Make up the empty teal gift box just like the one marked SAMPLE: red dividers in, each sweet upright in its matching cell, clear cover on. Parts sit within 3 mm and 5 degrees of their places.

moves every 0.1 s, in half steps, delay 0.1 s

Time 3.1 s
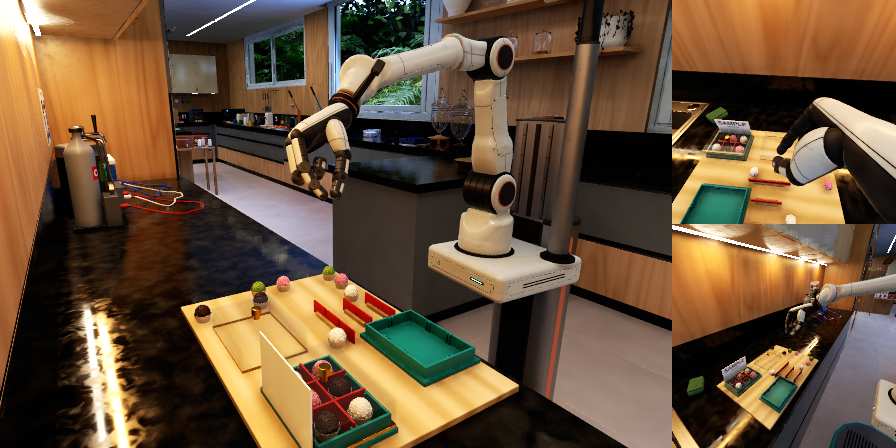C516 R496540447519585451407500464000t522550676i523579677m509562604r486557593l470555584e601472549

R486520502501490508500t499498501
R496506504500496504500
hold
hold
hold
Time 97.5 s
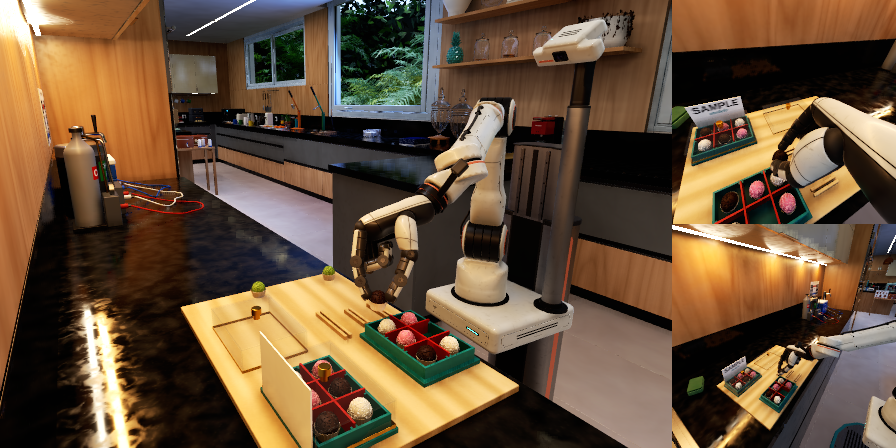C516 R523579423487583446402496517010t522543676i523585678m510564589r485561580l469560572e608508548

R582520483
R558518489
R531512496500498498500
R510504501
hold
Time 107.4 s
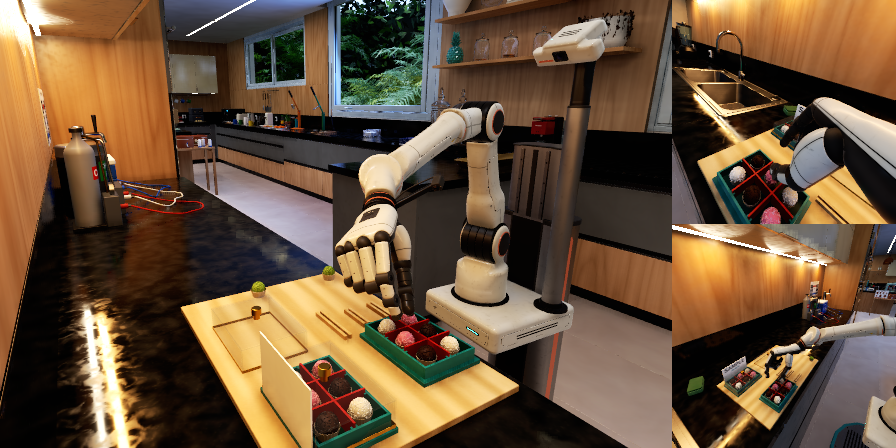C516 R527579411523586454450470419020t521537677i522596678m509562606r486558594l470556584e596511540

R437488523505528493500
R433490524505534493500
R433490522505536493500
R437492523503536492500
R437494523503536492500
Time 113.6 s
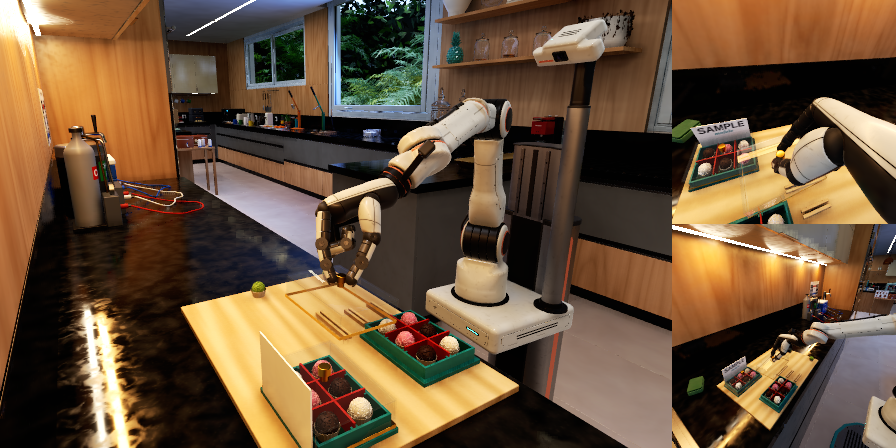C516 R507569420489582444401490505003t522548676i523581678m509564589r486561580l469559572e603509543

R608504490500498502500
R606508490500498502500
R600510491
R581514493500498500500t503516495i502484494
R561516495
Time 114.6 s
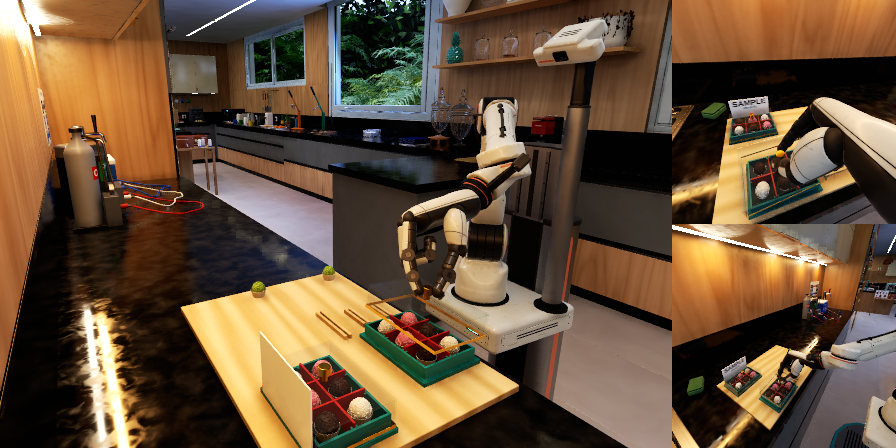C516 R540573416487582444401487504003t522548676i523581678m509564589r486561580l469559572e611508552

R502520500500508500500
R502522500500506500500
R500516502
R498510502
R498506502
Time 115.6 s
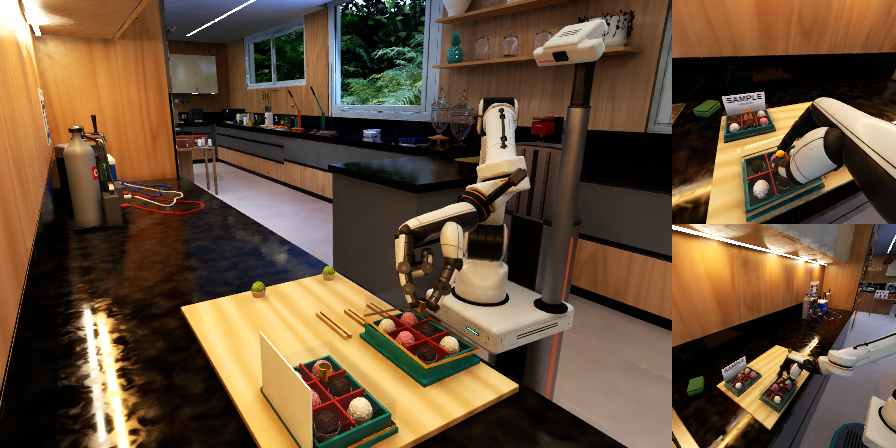C516 R538579416485582444401487508003t522548676i523581678m509564589r486561580l469559572e610508549

R492512503499502492500
R494514501501500492500
R496514502501500492500
R498514502501500492500
R498514502501500494500
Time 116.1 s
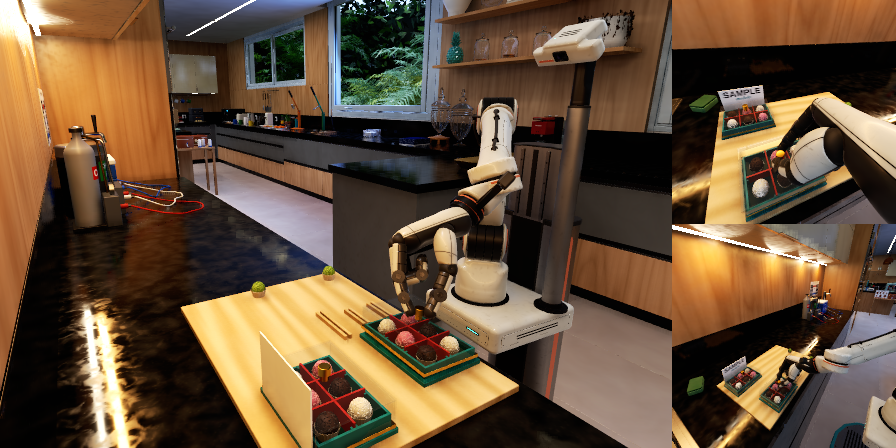C516 R537583415490583445401494509003t522548676i523581678m509564589r486561580l469559572e609508547

R498506502500500496500
R500500504
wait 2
Rt502512497i502488496
Rt501504499i501496499
Rt500499500i500501500
Rt500499500i500501500
Rt500498500i499501500
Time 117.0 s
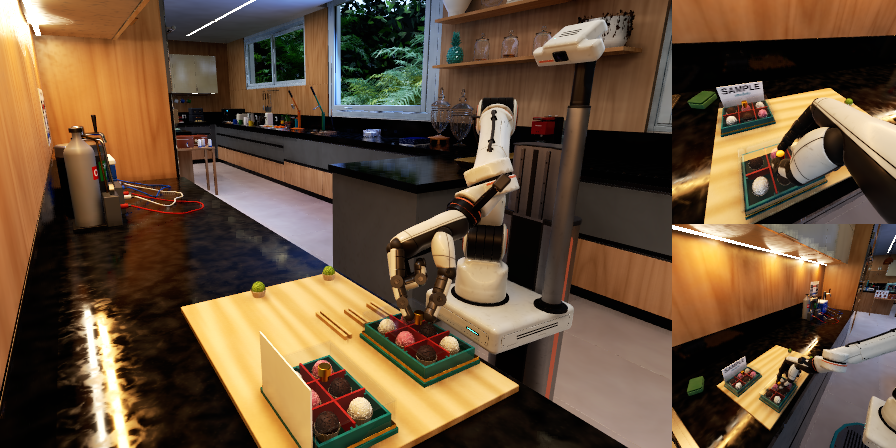C516 R537584415492583445400496509006t522547676i523583679m509564589r486561580l469559572e609508547

Rt500498500i499502500
Rt500496500i499504500
Ri499504499
hold
Rt500498500i500501500
R500498502
R500488502r501500500l499500500
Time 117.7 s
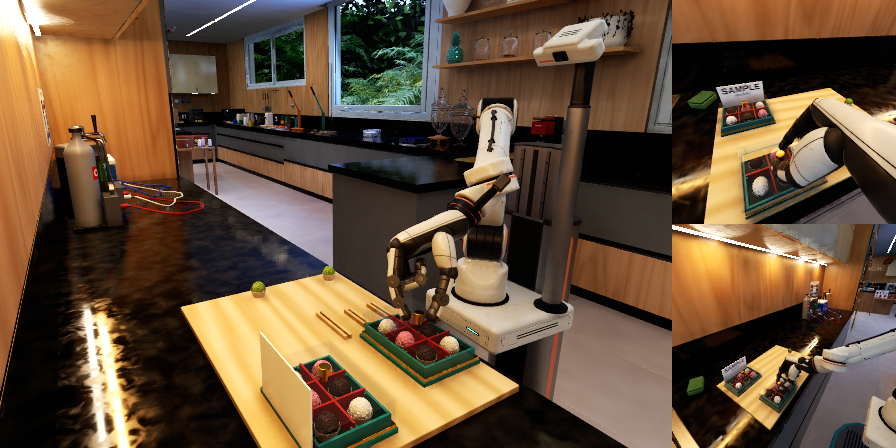C516 R537584415492583445400496509012t523543676i522588678m509564589r486561580l469559572e609508547

R502472504t500497500i500504500m500500503r501499502l500499502
R506448515t499491500i499510500m500496506r500499505l501496504
R515432526t499486500i499514499m500499507r499498505l501499506
R527424547t499483500i499517500m499499511r499497509l501499504
R537428567t500486500i500515500l500501505
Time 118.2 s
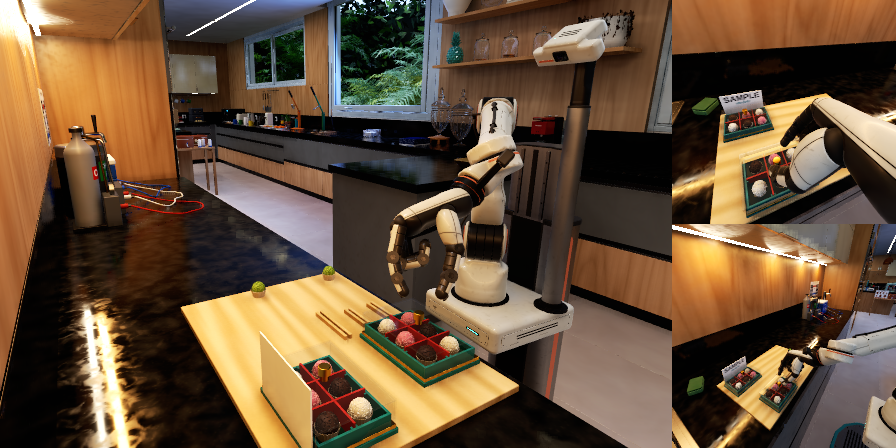C516 R539573419492583445400496509029t521531676i521600678m509562595r486559585l469557577e610508551

R543434578t500492500m500500508r500499507l500501504
R546444576t500497500m500500504r500500503l500500504
R539458563r500500503
R527472547r500500501
R513488526l501499501
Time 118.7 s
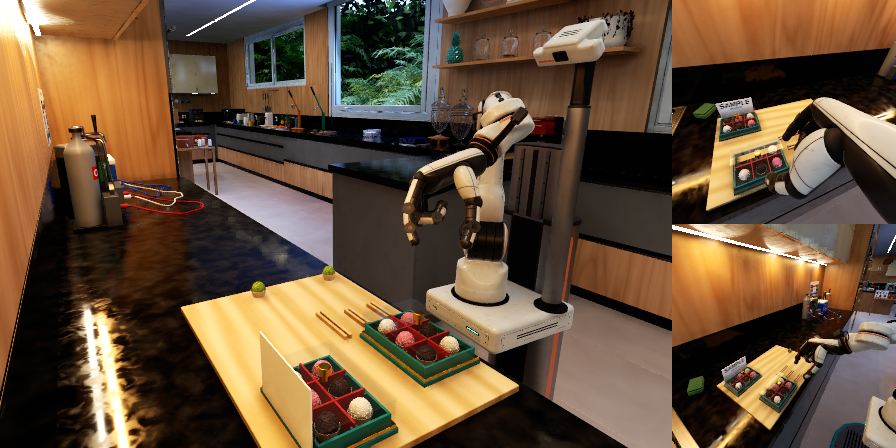C516 R550557437491583444401495509045t521520676i521612678m509562605r486557593l469557583e617510572

hold
Rl501499501
hold
hold
hold
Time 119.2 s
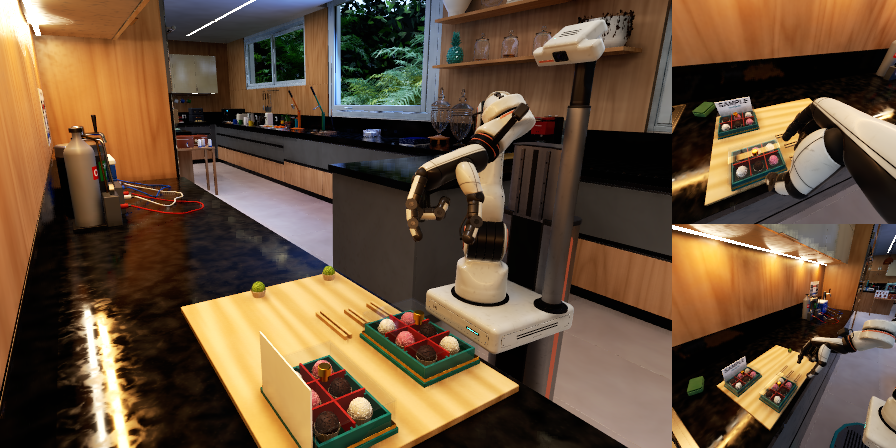C516 R551557439492583445400496509045t521520676i521612678m509562605r486557594l470556584e617510575

hold
hold
hold
hold
hold
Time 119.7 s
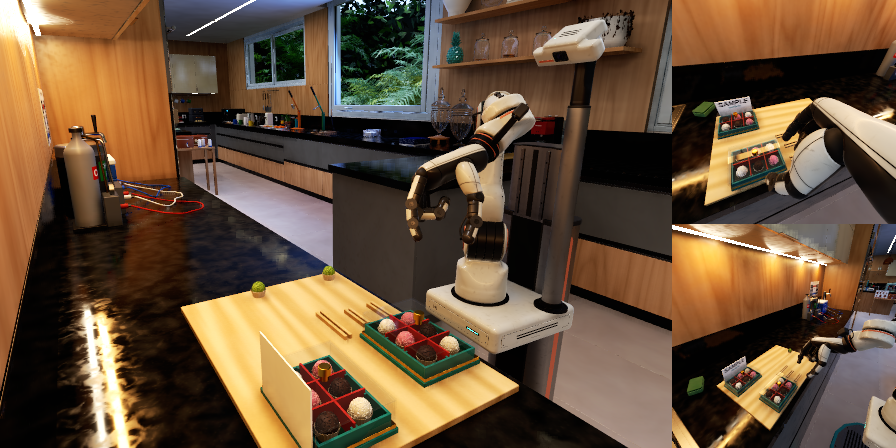C516 R551557439492583445400496509045t521520676i521612678m509562605r486557594l470556584e617510575

done
